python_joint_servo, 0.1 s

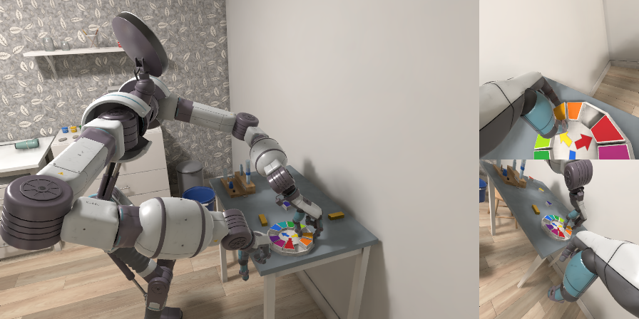R joints 109 96 -108 118 101 -35 -36, 503 -454 104, 0 0 -100, 69 72 0, 46, tips 21 12 153, 22 103 155, 9 54 93. L joints 97 9 -96 86 36 -68 77, 737 -218 42, 0 0 -100, -97 23 0, 22, tips 22 -28 153, 23 -85 155, 9 -56 79. Torso joints 461. Base. Camera 440 -1241 828, 3 92 -40, 100 -4 -3
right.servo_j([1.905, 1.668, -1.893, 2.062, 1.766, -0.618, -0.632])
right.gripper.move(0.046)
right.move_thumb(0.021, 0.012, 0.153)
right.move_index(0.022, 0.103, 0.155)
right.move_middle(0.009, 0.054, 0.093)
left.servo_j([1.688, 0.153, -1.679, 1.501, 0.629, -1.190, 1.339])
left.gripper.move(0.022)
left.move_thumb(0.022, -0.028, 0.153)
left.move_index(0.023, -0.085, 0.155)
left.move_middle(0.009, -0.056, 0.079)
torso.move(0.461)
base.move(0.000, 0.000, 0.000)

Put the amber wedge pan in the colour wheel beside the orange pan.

right.gripper.move(0.047)
right.move_index(0.022, 0.104, 0.155)
right.move_middle(0.009, 0.055, 0.092)
left.servo_j([1.684, 0.152, -1.680, 1.497, 0.624, -1.187, 1.341])
left.gripper.move(0.007)
left.move_thumb(0.024, -0.046, 0.149)
left.move_index(0.026, -0.069, 0.150)
left.move_middle(0.009, -0.056, 0.078)
